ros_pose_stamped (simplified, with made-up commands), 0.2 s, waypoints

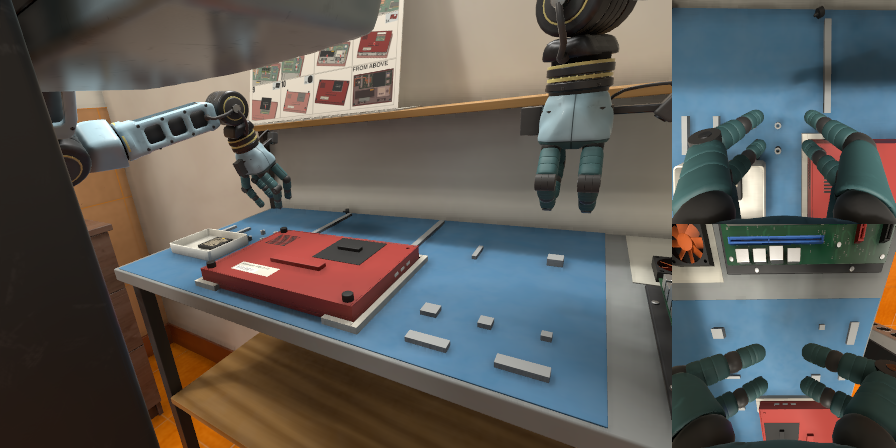R 370 -226 929, 0 0 -100, -100 0 0, 30, tips 19 -23 109, 19 23 109, -19 23 109, -19 -23 109. L 461 355 897, 37 -1 -93, 0 -100 1, 41, tips 19 28 132, 19 -28 131, -19 -28 131, -19 28 131. Base. Camera -114 -250 1073, 76 57 -30, 57 -81 -11
right_pose: {position: {x: 0.3695, y: -0.2262, z: 0.9295}, orientation: {x: -0.708, y: 0.707, z: 0.000, w: 0.003}}
right_gripper: {position: 0.0299}
right_thumb: {thumb_x: 0.0186, thumb_y: -0.0231, thumb_z: 0.1086}
right_index: {index_x: 0.0186, index_y: 0.0230, index_z: 0.1088}
right_middle: {middle_x: -0.0186, middle_y: 0.0232, middle_z: 0.1085}
right_ring: {ring_x: -0.0186, ring_y: -0.0235, ring_z: 0.1089}
left_pose: {position: {x: 0.4613, y: 0.3554, z: 0.8973}, orientation: {x: 0.982, y: 0.000, z: 0.191, w: 0.004}}
left_gripper: {position: 0.0406}
left_thumb: {thumb_x: 0.0186, thumb_y: 0.0284, thumb_z: 0.1315}
left_index: {index_x: 0.0186, index_y: -0.0284, index_z: 0.1308}
left_middle: {middle_x: -0.0186, middle_y: -0.0282, middle_z: 0.1314}
left_ring: {ring_x: -0.0186, ring_y: 0.0283, ring_z: 0.1312}
base: {forward: 0.0000, left: 0.0000, turn_left: 0.000}

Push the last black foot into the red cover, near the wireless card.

right_pose: {position: {x: 0.3696, y: -0.2266, z: 0.9293}, orientation: {x: -0.708, y: 0.707, z: 0.000, w: 0.003}}
right_thumb: {thumb_x: 0.0186, thumb_y: -0.0224, thumb_z: 0.1081}
right_index: {index_x: 0.0186, index_y: 0.0233, index_z: 0.1084}
right_middle: {middle_x: -0.0186, middle_y: 0.0230, middle_z: 0.1084}
right_ring: {ring_x: -0.0186, ring_y: -0.0236, ring_z: 0.1084}
left_pose: {position: {x: 0.4757, y: 0.3572, z: 0.8904}, orientation: {x: 0.964, y: -0.001, z: 0.267, w: -0.001}}
left_index: {index_x: 0.0186, index_y: -0.0284, index_z: 0.1312}
left_middle: {middle_x: -0.0186, middle_y: -0.0288, middle_z: 0.1313}
left_ring: {ring_x: -0.0186, ring_y: 0.0289, ring_z: 0.1311}
base: {forward: -0.0001, left: 0.0000, turn_left: 0.000}
